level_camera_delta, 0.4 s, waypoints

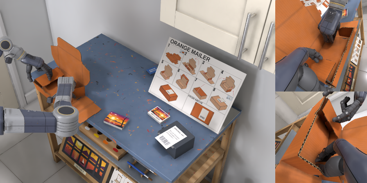R -322 1238 1321, 32 91 26, -59 -2 81, 0, tips 16 37 125, 23 52 126, 6 49 123, -10 43 56, -22 42 51. L -488 1189 1388, 12 98 -13, -99 11 -7, 79, tips 15 1 124, 24 -94 125, 6 -93 126, -10 -41 66, -22 -39 59. Base. Camera 2039, 0 68 74, 100 0 0

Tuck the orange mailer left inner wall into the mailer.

R504514499498500499500t500519493i498492497m500498500r499500501l501499501 L500503514509532503499t500500500i500500500m500502500r500500500l500500500 B500500500
